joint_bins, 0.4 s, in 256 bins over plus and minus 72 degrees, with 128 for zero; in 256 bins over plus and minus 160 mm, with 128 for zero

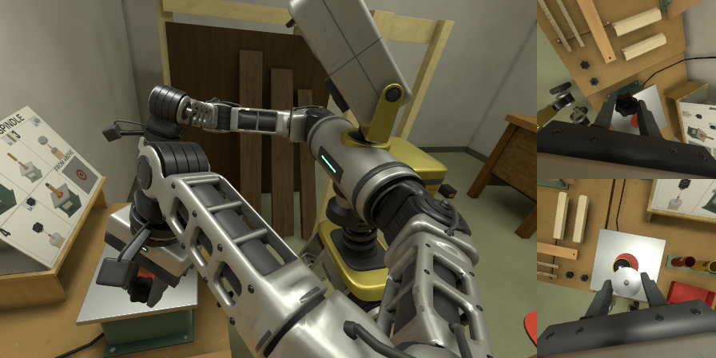R joints 86 20 -66 93 -106 100 44, 494 -29 341, 29 13 -95, 41 -91 0, 49. L joints 104 49 -87 109 -91 90 116, 469 191 344, 29 -2 -96, 79 -56 25, 36. Torso joints 426. Base. Camera 375 458 695, -23 -82 -52, -97 21 10

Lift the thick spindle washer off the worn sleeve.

120 150 122 157 129 120 137 83 126 128 131 128 127 130 128 58 127 128 128 128
